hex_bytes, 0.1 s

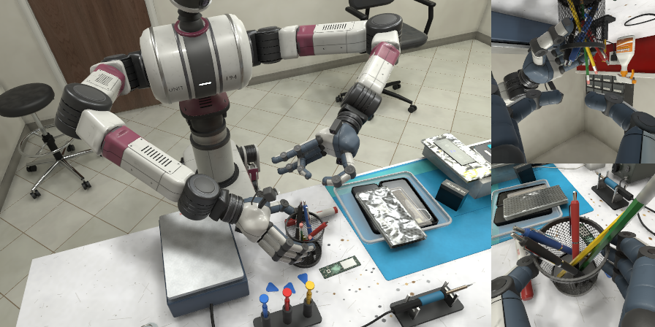R 70 597 442, 88 47 -9, -10 0 -99, 74, tips 0 -48 145, 23 43 147, 0 44 147, -23 44 147. L 106 511 513, -56 32 -76, 78 -11 -61, 26, tips 0 23 129, 23 -99 133, 0 -21 131, -23 -99 133. Camera 670, -5 66 75, 100 8 0

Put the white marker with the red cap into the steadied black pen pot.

80080080080080080088F8008008008008008008008008008008008008448137E38848C1846CA1800800800800800800800800800800800800
